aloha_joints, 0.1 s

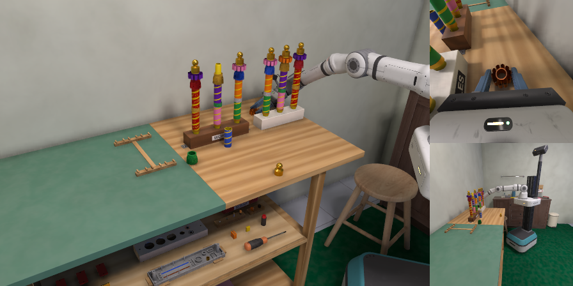R joints 42 87 38 70 65 63, 757 -365 798, 69 52 -50, 60 -80 0, 44. Torso joints 531. Base. Camera 498 1214 1547, 24 -83 -50, -96 -28 1
[0.726, 1.511, 0.670, 1.219, 1.134, 1.096, 0.40, 0.531, 0.000, 0.000, 0.000]

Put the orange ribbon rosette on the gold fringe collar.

[0.726, 1.492, 0.691, 1.220, 1.133, 1.093, 0.39, 0.531, 0.000, 0.000, 0.000]
